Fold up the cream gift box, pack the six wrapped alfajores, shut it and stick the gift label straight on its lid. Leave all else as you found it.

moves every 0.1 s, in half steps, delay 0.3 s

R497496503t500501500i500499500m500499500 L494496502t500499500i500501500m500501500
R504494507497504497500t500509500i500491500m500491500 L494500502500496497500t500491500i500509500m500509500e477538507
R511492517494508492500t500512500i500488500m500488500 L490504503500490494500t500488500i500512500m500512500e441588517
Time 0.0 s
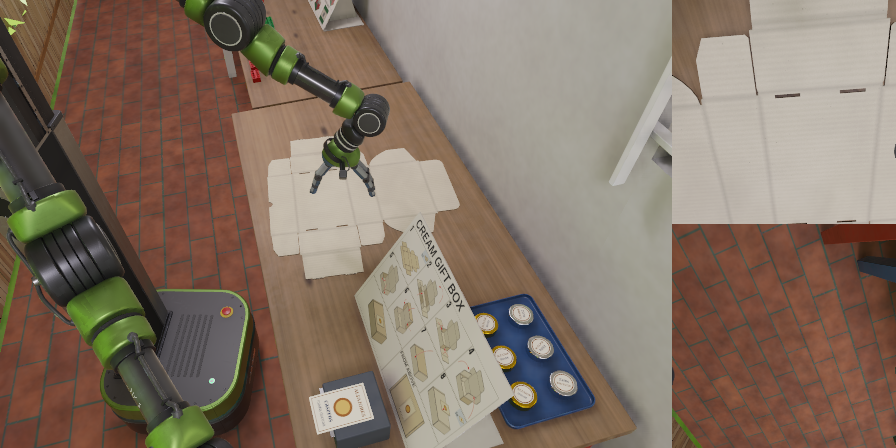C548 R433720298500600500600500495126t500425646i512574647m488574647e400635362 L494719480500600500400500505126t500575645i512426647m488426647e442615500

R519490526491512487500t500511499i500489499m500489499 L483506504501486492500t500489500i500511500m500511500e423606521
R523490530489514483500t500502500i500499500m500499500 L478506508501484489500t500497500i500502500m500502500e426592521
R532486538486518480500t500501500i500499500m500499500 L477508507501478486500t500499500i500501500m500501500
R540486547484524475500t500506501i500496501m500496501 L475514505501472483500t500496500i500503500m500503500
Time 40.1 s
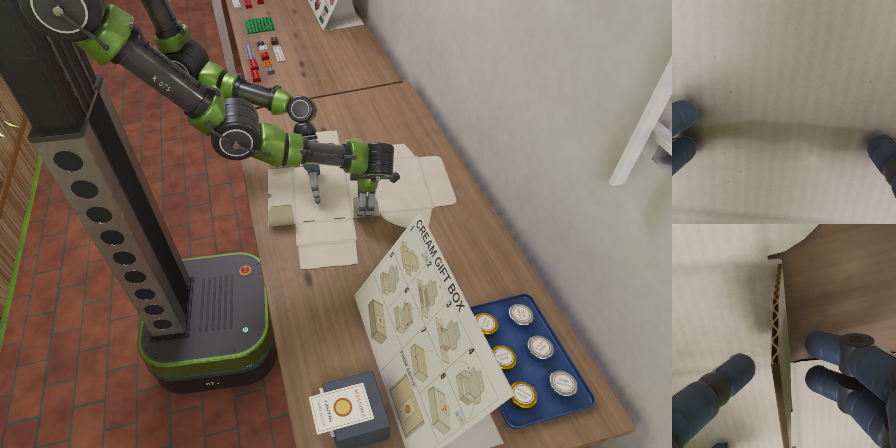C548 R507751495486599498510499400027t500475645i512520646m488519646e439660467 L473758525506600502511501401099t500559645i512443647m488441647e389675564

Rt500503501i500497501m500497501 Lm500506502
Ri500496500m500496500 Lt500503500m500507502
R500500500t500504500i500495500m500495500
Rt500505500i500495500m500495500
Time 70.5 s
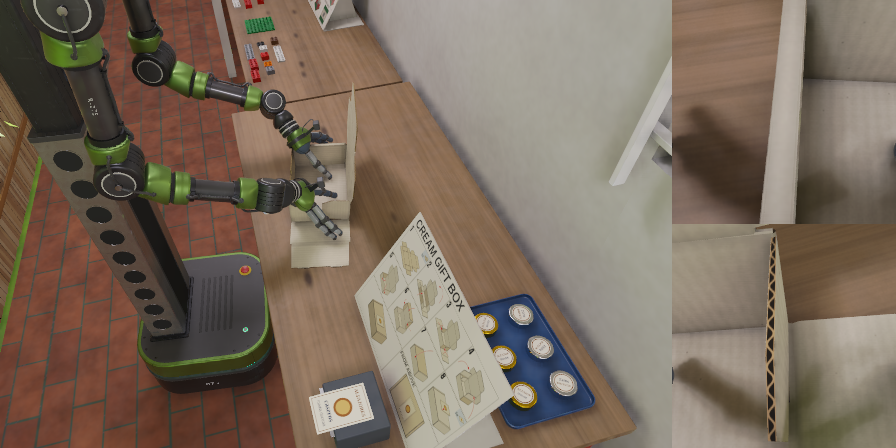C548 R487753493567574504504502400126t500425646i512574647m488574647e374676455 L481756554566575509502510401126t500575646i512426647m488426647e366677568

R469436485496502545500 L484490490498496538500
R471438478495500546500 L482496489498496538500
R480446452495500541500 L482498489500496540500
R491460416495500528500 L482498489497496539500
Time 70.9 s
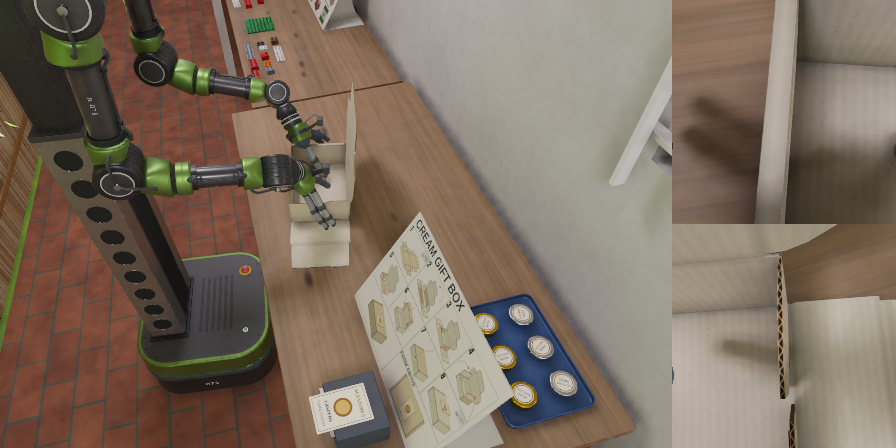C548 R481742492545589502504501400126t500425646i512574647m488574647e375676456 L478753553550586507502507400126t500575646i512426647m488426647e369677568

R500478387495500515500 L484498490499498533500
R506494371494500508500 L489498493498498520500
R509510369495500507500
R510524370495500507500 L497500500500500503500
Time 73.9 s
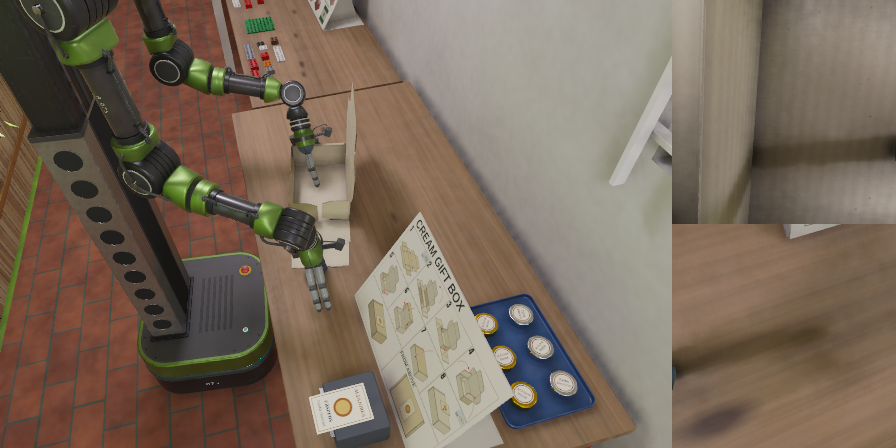C548 R481754432522595476502475403126t500426646i512574647m488574647e390677457 L473757547523597506502506400126t500575646i512426647m488426647e379677568

R498490504508500501500t500495497
R498478504517500501500t500493497
R498468507524500500500t500492497
R498464513527500501500t500491496
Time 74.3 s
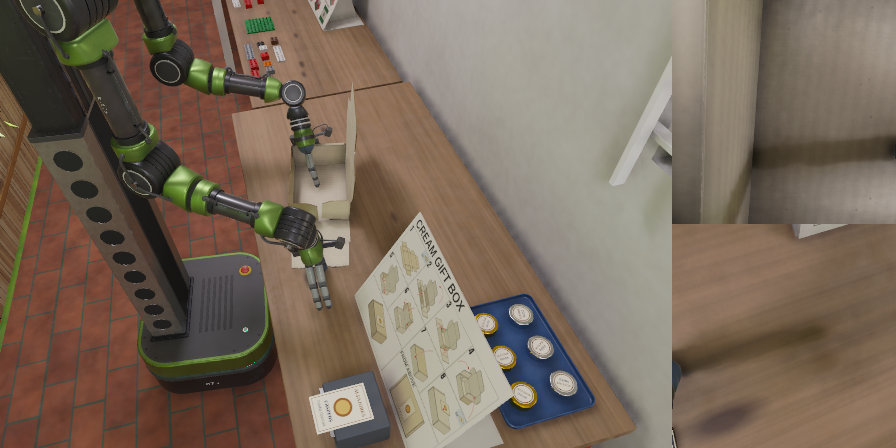C548 R481754433521595478502477403126t500429647i512574647m488574647e390677457 L474758547523597505502504400126t500575646i512426647m488426647e379677568

R498466520528500499500t500489496
R498476531524500500500t500488495 Lt500500499
R496486545520500502500t500486494 L497508500
R495494559508500501500t500486494
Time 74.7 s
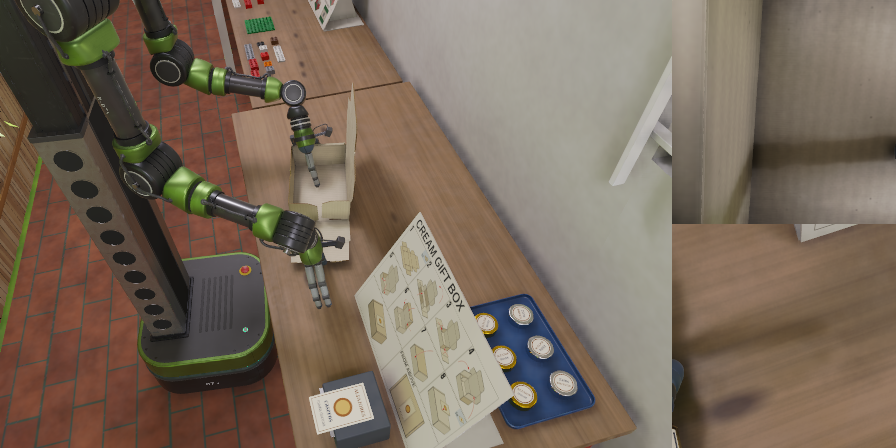C548 R480750433521597488502488401126t500431647i512574647m488574647e391677456 L474758547523597505502504400126t500575646i512426647m488426647e379677568

R495496565498500501500t500487494
R496494548
Rt500497499
R497498508t500500501
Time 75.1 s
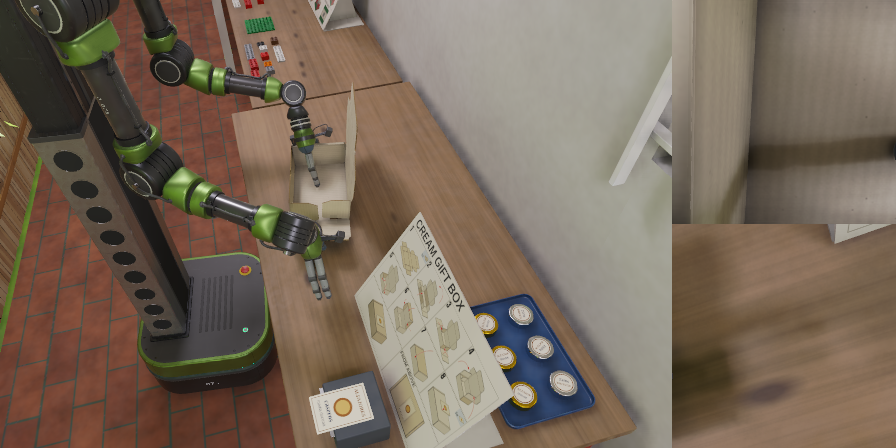C548 R481747439521598499502499400126t500422644i512574647m488574647e391677456 L474758547523597505502505400126t500575645i512426647m488426647e379677568

Rt500502501 Lt500500501
Rt500503501
Rt500504501 Lt500500501
R498498504499500498500t500508501i500496500m500496500
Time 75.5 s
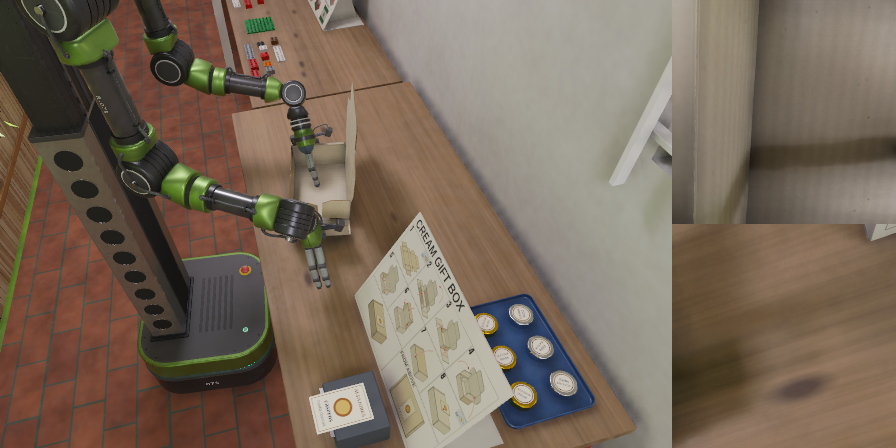C548 R480746445521598497502497400126t500417642i512574647m488574647e389677457 L474758547523597505502505400126t500576645i512426647m488426647e379677568

R501496523496500495500t500508501i500495500m500495500
R504492541495498491500t500506501i500495500m500496500
R503486553497498490500t500506500i500496500m500496500
R502478551499500490500t500505500i500495500m500496500
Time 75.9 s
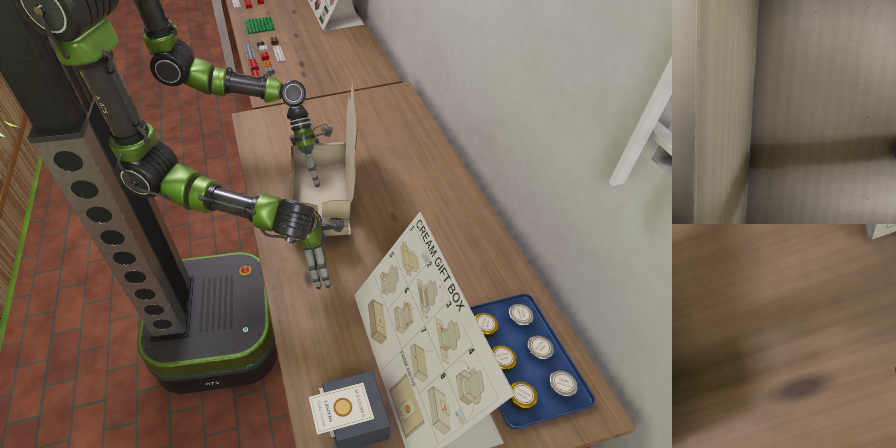C548 R480746445521598497502497400126t500424645i512573647m488573647e389677458 L474758547523597505502504400126t500575646i512426647m488426647e379677568

R500472550502500490500t500504500i500496500m500496500 Lt500500499
R502468548505500490500t500504500i500496500m500496500
R500466550505500490500t500504500i500496500m500496500
R499468551505500490500t500503499i500496499m500496499
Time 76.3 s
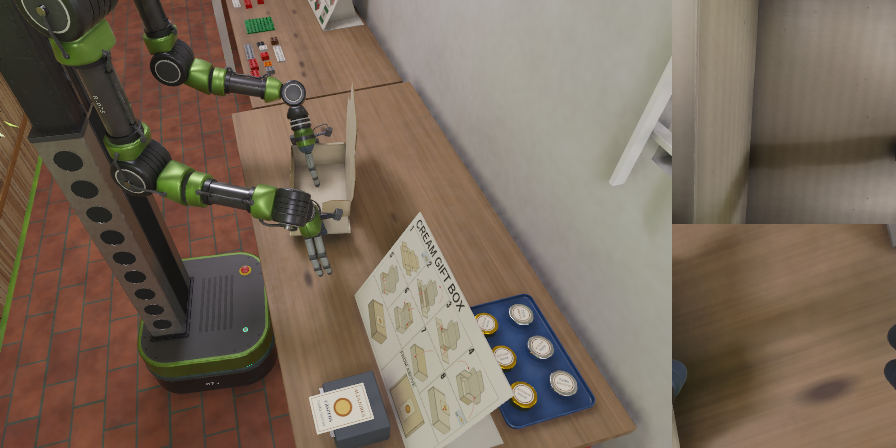C548 R481744453526597496502495400115t500434646i512566647m488566647e384677459 L474758547523597505502504400126t500575646i512426647m488426647e379677568

R500472555505500490500t500503499i500496499m500496499
R498474557507500489500t500503500i500496500m500496500
R500478558508500488500t500504499i500494500m500495500
R500482558508500488500t500504499i500494500m500494500 Lt500500501
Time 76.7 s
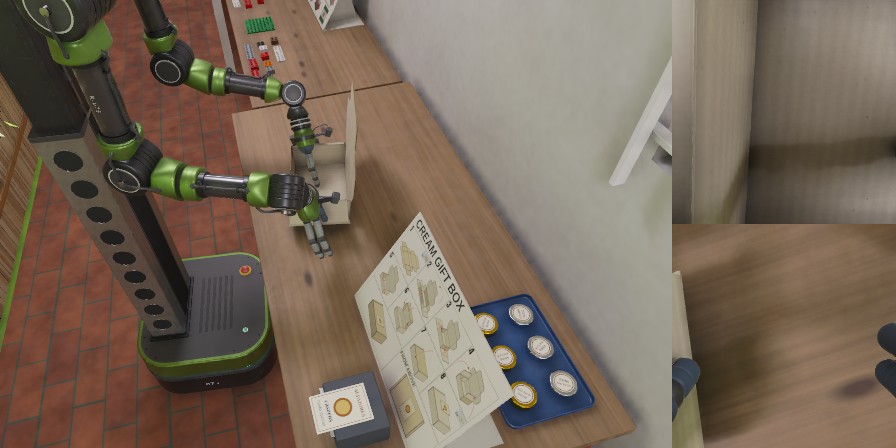C548 R482739461531595498502497400102t500442646i512560647m488561647e380677459 L474758547523597505502505400126t500575645i512426647m488426647e379677568

R501488560508500488500t500504500i500495500m500495500
R499492561507500489500t500505500i500494500m500495500 Lt500499501
R498500562508500491500t500505500i500494500m500495500
R499506561511500491500t500505500i500494500m500495500
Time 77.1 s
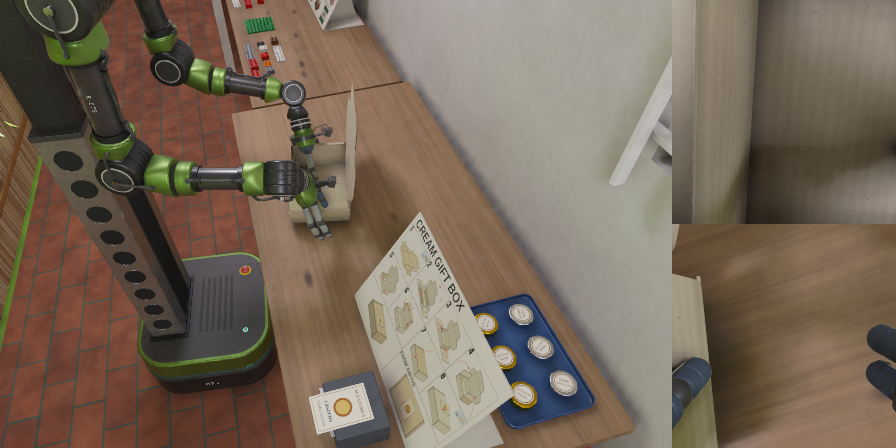C548 R482735472537593502502501400088t500449645i512554646m488555646e376676459 L474758547523597505502505400126t500575645i512426647m488426647e379677568

R500512558511500491500t500505500i500494500m500495500
R501516554509500489500t500505500i500494500m500495500
R502522551508500491500t500505500i500495500m500495500
R502528546506500492500t500504500i500495500m500495500
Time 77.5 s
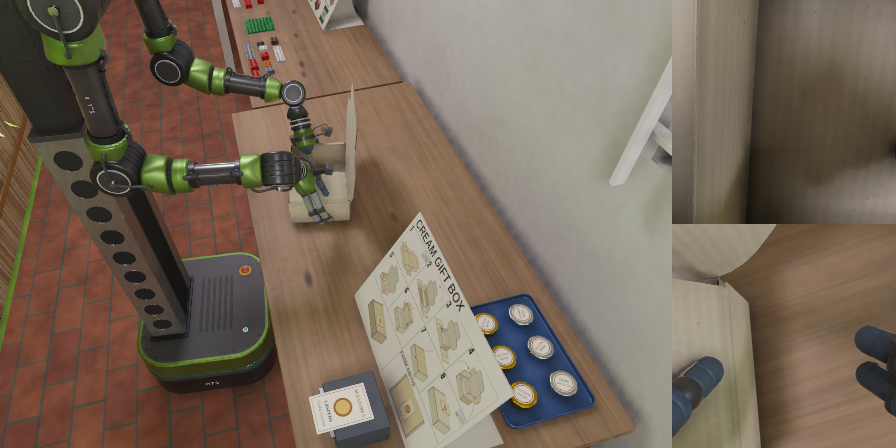C548 R482734483543590505502505400075t500456645i512548646m488549646e373676458 L474758547523597505502504400126t500575646i512426647m488426647e379677568

R501534538506500495500t500504501i500495500m500495500
R501536528506500495500t500504501i500495500m500495500
R498536523503500495500t500504501i500495500m500495500
R497536518500500494500t500504500i500495500m500495500 Lt500499500
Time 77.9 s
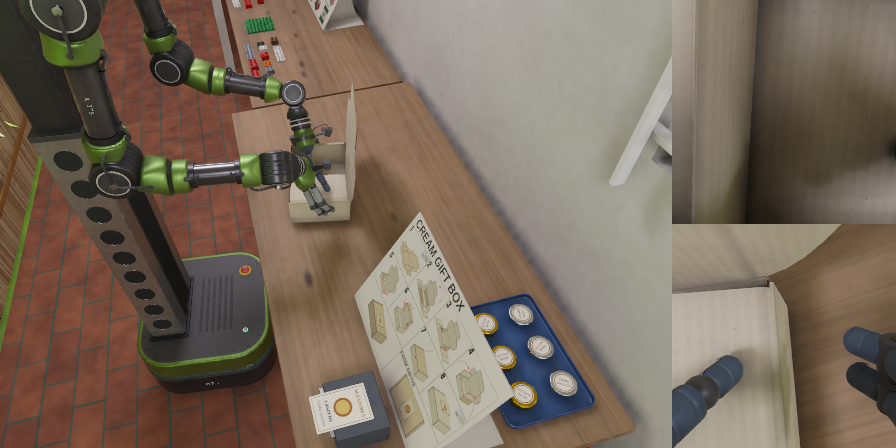C548 R483737491548587510502510401057t500468645i512541646m488543646e373676456 L474758547523597505502505400126t500575646i512426647m488426647e379677568

R499534517500500494500t500505500i500495500m500495500
R498532513500500494500t500505500i500495500m500495500
R498526507498500494500t500499500i500495500m500495500
R498524501492500494500i500495500m500495500
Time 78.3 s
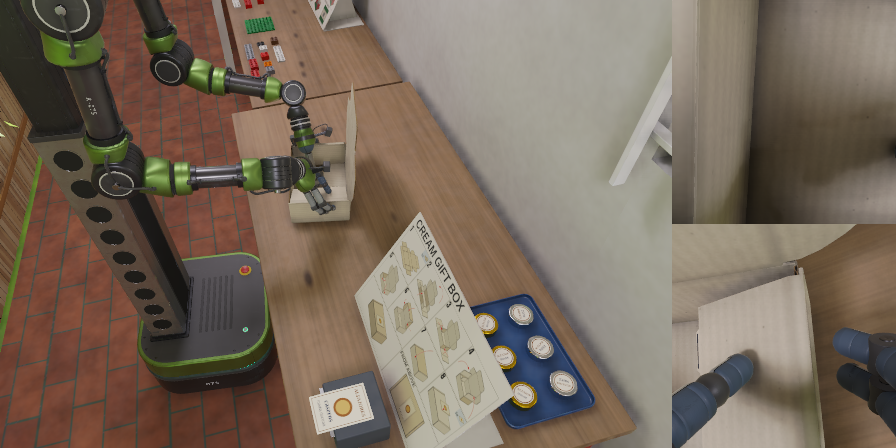C548 R483743496551585512502512401046t500474645i512536646m488538646e374676456 L474758547523597505502504400126t500575645i512426647m488426647e379677568

R497524497489500496500t500499500i500500501m500501500
R498528494487500498500t500512497i500494499m500494499
R498530494486500499500t500518495i500490498m500489498
R499530493484500500500t500510497i500492498m500493499
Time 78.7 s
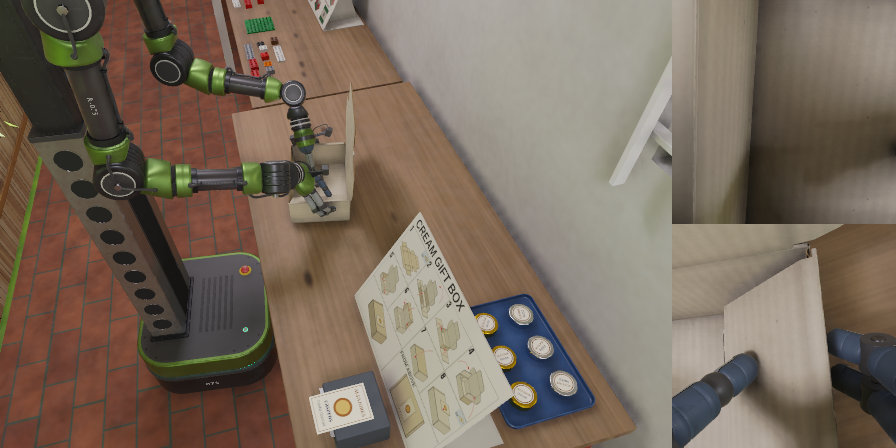C548 R483747498554584510502511401040t500475645i512531646m488533646e374676456 L474758547523597505502505400126t500575645i512426647m488426647e379677568

R498526494484500500500t500507498i500491498m500492499
R498522494487500500500t500505499i500490498m500492499
R498516494489500499500t500505499i500490498m500492498
R498516491490500501500t500507499i500490498m500492498 Lt500498501
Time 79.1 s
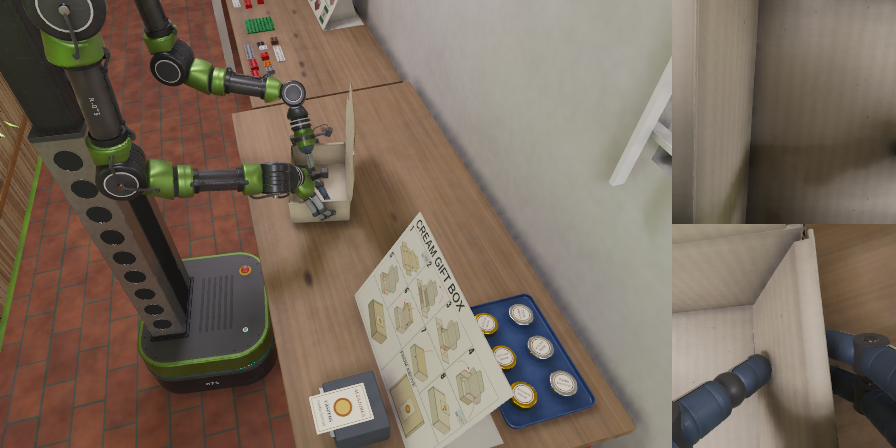C548 R483753497555584503502501400023t500486642i512526646m488527646e376676455 L474758547523597505502505400126t500575645i512426647m488426647e379677568

R498518488491500502500t500508498i500490498
R498518488t500509498i500490498
R498520486t500511496m500492498
Lt500497502
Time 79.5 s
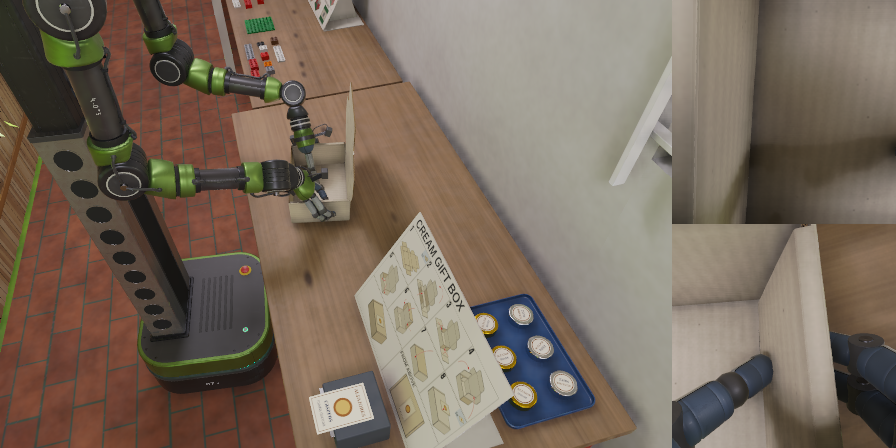C548 R483754496555583498502496400020t500486642i512524645m488524645e376676455 L474758547523597505502505400126t500576645i512426647m488426647e379677568

R498520486t500513495i500489497m500492498
Lt500496502
Rt500514495i500489497m500491498
Lt500496502
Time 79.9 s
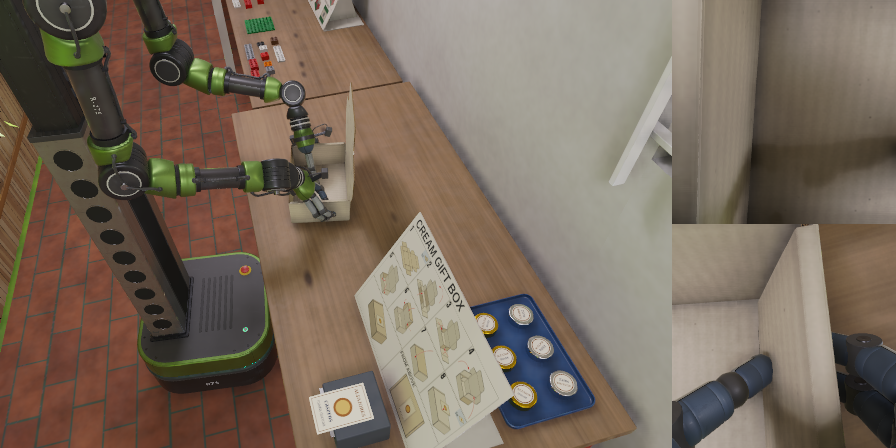C548 R483754496555583496502494400019t500487642i512523645m488522645e376676455 L473758547523597505502505400126t500577645i512426647m488426647e379677568

Rt500515494i500487496m500490497 Lt500495502
R497518490501500502500
R498516491513500502500t500517493i500486496m500489497
R498516491524500503500 Lt500495502
R497514490534500505500t500518492i500485495m500488496 Lt500495502
R497512487538500504500 Lt500495502
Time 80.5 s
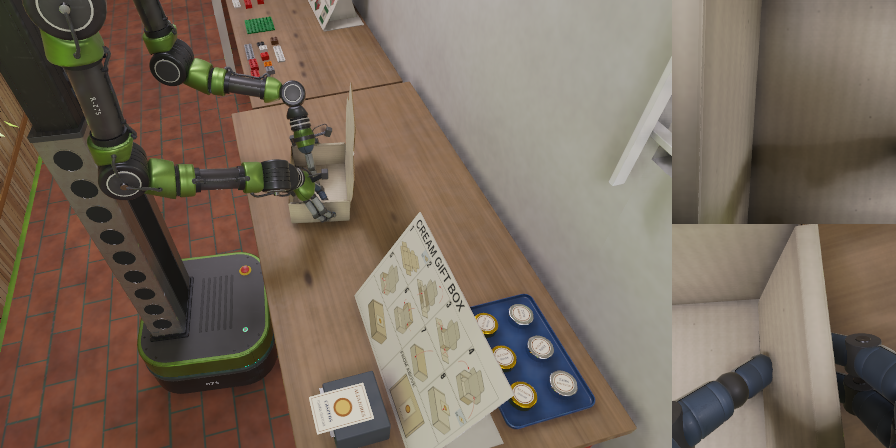C548 R483754496555583497503495400018t500487642i512522645m488522645e376676455 L473758547523597505502505400126t500576645i512426647m488426647e379677568

R497510484537500503500t500520491i500486496m500487496
R497510484533502501500
R498510486523502502500
R498510488 Lt500495502
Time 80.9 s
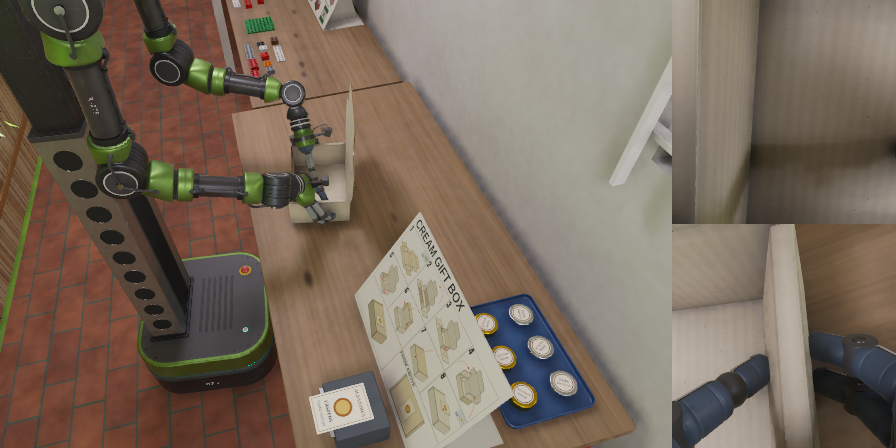C548 R483754495554583513503514401018t500486643i512520644m488521644e376676456 L474758547523597505502505400126t500575646i512426647m488426647e379677568

hold
R498510491498500501500t500522489i500493498m500491498 Lt500494502
R498510494487502500500
R498512494474502501500
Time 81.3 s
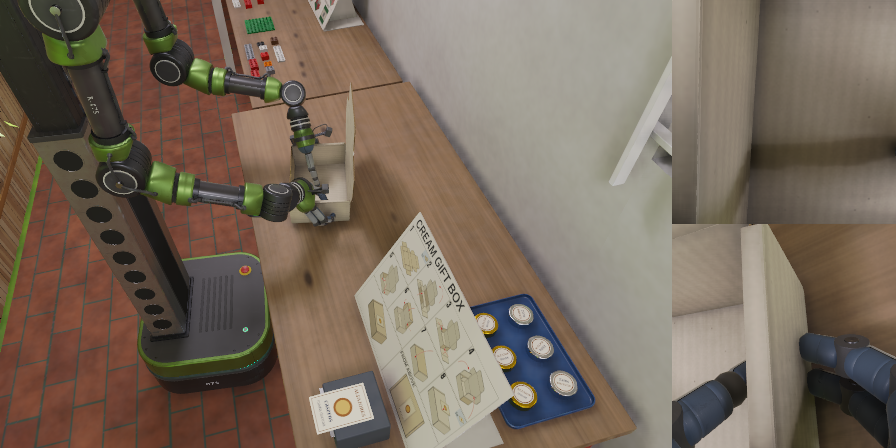C548 R483754494554581523503526403015t500485643i512516643m488519643e376676458 L474758547523597505502504400126t500576645i512426647m488426647e379677568

R497514497463502500500
R497516497460500500500
R496516495460500500500t500520491i500490497m500490497
R498518494466500500500 Lt500493503
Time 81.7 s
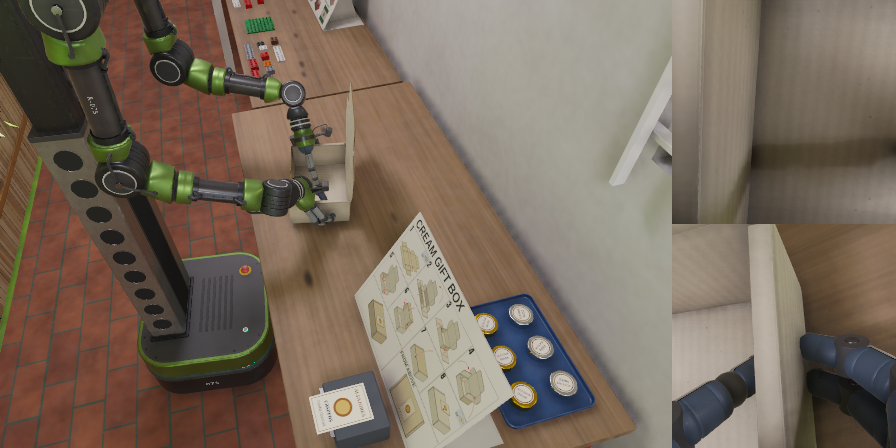C548 R483754494555582516503517401014t500486643i512516644m488518644e376676457 L474758547523597505502505400126t500576645i512426647m488426647e379677568

R498518491474500501500
hold
Lt500492503
hold
